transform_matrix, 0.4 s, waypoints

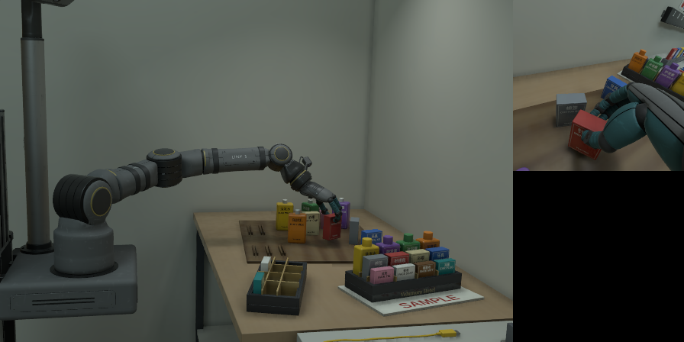R 701 176 83, 44 23 -87, 48 -88 2, 20, tips 13 24 104, 18 56 105, 3 56 105. Base. Camera 170 -1405 470, 19 97 -16, 98 -19 2
matrix: 0.756 0.482 0.443 0.701 0.424 -0.876 0.229 0.176 0.498 0.015 -0.867 0.083; gripper: 0.020; thumb: 0.013 0.024 0.104; index: 0.018 0.056 0.105; middle: 0.003 0.056 0.105
base: 0.000 0.000 0.000

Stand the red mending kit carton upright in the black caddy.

matrix: 0.698 0.586 0.412 0.660 0.514 -0.810 0.280 0.123 0.498 0.017 -0.867 0.133; gripper: 0.005; thumb: 0.014 0.031 0.102; index: 0.018 0.050 0.104; middle: 0.004 0.053 0.104
